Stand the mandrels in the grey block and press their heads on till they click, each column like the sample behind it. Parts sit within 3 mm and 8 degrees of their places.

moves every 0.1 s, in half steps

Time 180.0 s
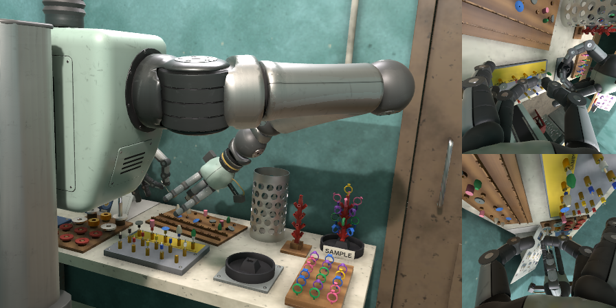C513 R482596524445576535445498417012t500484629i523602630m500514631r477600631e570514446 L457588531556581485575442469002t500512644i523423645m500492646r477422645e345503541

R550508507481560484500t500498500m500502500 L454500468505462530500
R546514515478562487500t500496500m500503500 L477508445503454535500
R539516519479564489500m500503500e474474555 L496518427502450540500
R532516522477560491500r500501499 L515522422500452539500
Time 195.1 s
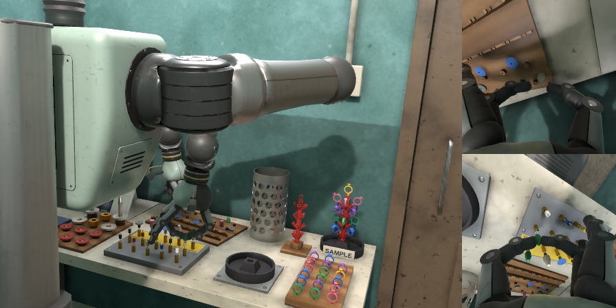C513 R478613498486599498402486486005t500487628i523578645m500510630r477578645e552513476 L465620581516599500446508584022t500521629i523397629m500481630r477399631e393518548

hold
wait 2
R499502498t500508496i500501499m500487493r500501499
R499508498t500512493m500481488
R499510498
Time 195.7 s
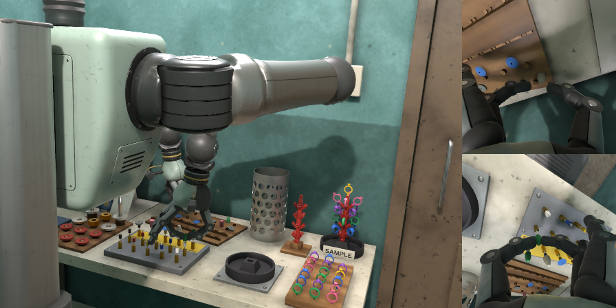C513 R478613498486599499402486486005t500487628i523578644m500510630r477578645e552513476 L465620581516599500446508584022t500521629i523397629m500481630r477399631e393518548

R499512498i500500501r500500501
Ri500499501r500499501
R499510496
R499508498
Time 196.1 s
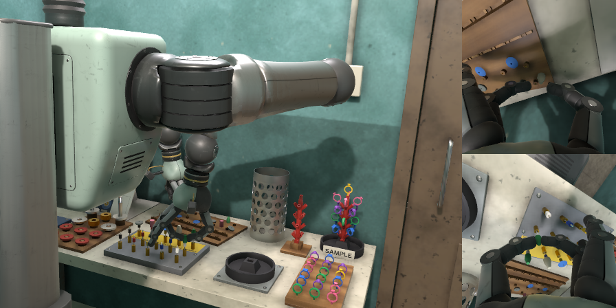C513 R478614498486599499402486486005t500487628i523578645m500510630r477578645e552514477 L465620581516599500446508584022t500521629i523397629m500481630r477399631e393518548

R499508498
R499510498
hold
hold
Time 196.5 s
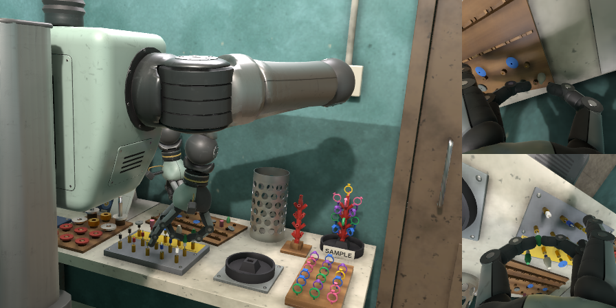C513 R478615498486599499402486486005t500487627i523578645m500510630r477578645e552514477 L465620581516599500446508584022t500521629i523397629m500481630r477399631e393518548

hold
L500508500
Rt500509495m500483490 L500520500
Rt500508497m500485492 L500524500
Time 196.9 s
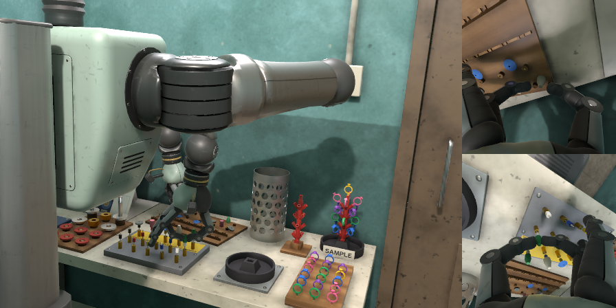C513 R478614498486599499402486486005t500487627i523578645m500510630r477578645e552514477 L465623581516599500446509584022t500521629i523397629m500481630r477399631e394520548

Rt500507497m500487493 L498522501
Rt500506498m500488494 L499514498
L499506498
Rt500505498m500489495
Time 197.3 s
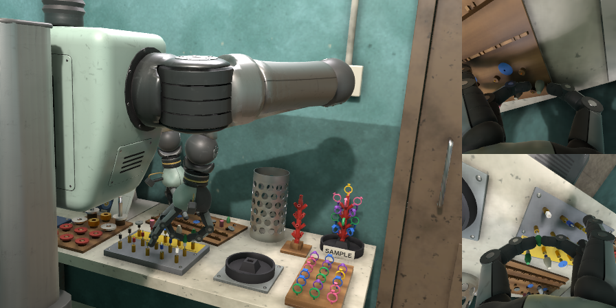C513 R478615498486599499402486486006t500487627i523578645m500510630r477578645e552514477 L465625581516599501446508584022t500521628i523397629m500481630r477399631e394522548

Lt500500501
Rt500504499m500492497 Lt500499501m500501500r500498498
Rt500501500m500497499 Lt500496501m500505500
Rt500500501m500500501
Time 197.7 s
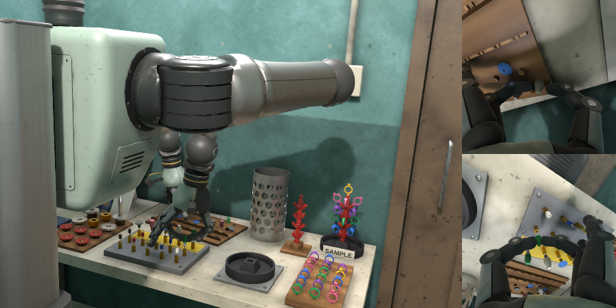C513 R478615498486599499402486486006t500487627i523578645m500511629r477578645e552514477 L465625581516599501446508584018t500519628i523397629m500483630r477400631e394522548

Rt500499500m500501500 Lt500496501m500505500
Lm500505500
Rt500499500m500500499 Lt500497500m500505500
Rt500497500m500502500 Lt500497500m500505500
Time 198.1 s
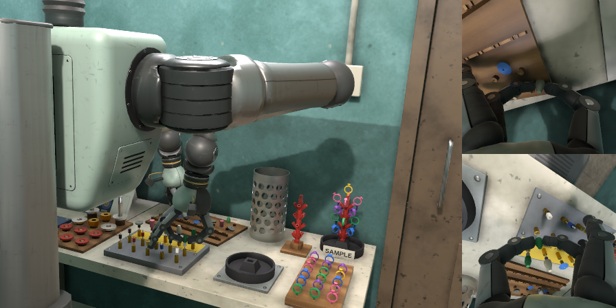C513 R478616498486599498402486486010t500486628i523578645m500513630r477578645e552515477 L465625581516599501446508584011t500517629i523397629m500488631r477400632e394521548

Rt500493500i500508496m500506500r500508496 Lt500501500m500501499
Rt500492501i500514492m500507500r500514492 Lt500499499i500503502m500503497r500499499
Rt500496501i500517489m500504500r500516491 Lt500497498i500506505m500506496r500502502
Rt500499501i500513491r500513491 Lt500496498i500506505m500507496r500506505
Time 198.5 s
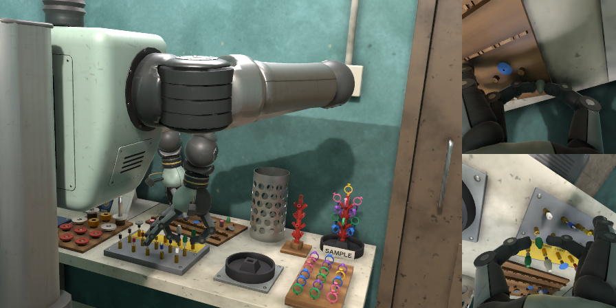C513 R478616498486599498402486486022t500479628i523591637m500518630r477592638e552515477 L465626581516599501446508584009t500517628i523401632m500490629r477402633e394522548

Ri500511492r500512491 Lt500495498i500506505m500507497r500507505
Ri500509494r500505496 Li500506505r500507505
Ri500505496r500504497 Li500507505r500505504
Ri500503497r500504497 Li500507504r500507504
